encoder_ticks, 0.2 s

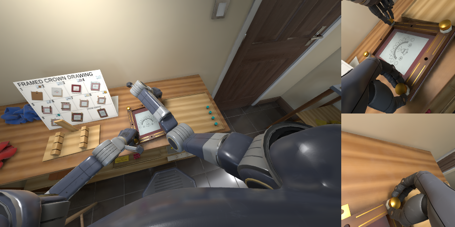R joints -33 48 7 47 -40 -81 72, 615 -19 857, 0 1 -100, 74 -67 0, 19, tips 17 30 125, 24 64 126, 6 64 125, -10 42 56, -22 42 51. L joints 86 44 -130 124 8 -63 43, 351 130 854, 0 0 -100, -95 30 0, 19, tips 16 -30 124, 24 -64 125, 6 -64 124, -10 -42 59, -21 -41 54. Torso joints 620. Base. Head -13 57. Camera 101 -14 1467, 52 -12 -84, -22 -97 0
1672,2593,2130,2578,1593,1123,2864,19,17,30,125,24,64,126,6,64,125,-10,42,56,-22,42,51,3025,2546,571,3462,2139,1326,2534,19,16,-30,124,24,-64,125,6,-64,124,-10,-42,59,-21,-41,54,620,0,0,2048,1900,2700

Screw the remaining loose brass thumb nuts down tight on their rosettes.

1706,2504,2116,2721,1705,1227,2582,25,16,26,125,24,68,126,6,68,125,-10,42,56,-22,42,51,2927,2730,622,3421,2407,1536,2318,3,15,-37,123,23,-58,124,6,-63,124,-11,-42,57,-21,-41,52,620,0,0,2048,1901,2699
